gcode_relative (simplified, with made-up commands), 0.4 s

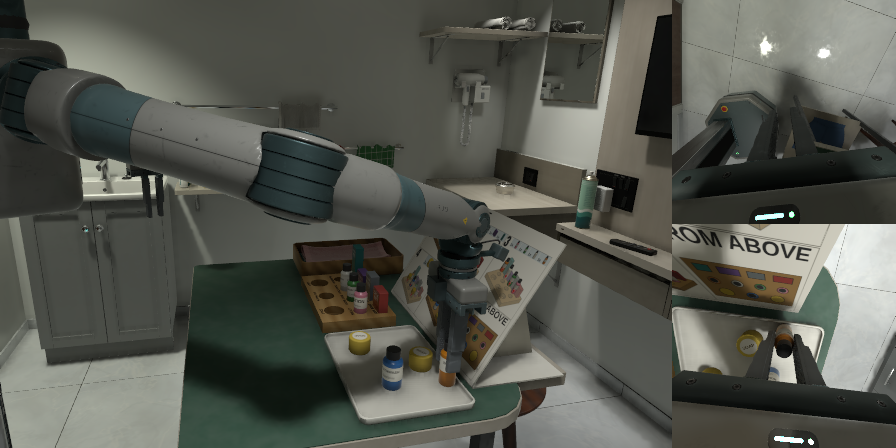R 602 -596 54, 0 0 -100, -38 -93 0, 29. L 380 375 133, 0 0 -100, 100 4 0, 22. Base. Camera -17 -1094 525, 57 77 -28, 81 -59 2

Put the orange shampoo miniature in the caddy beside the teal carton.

T1 G91 G1 X-0.5 Y3.6 Z19.4 A0.0 B0.0 C0.0 S25.1
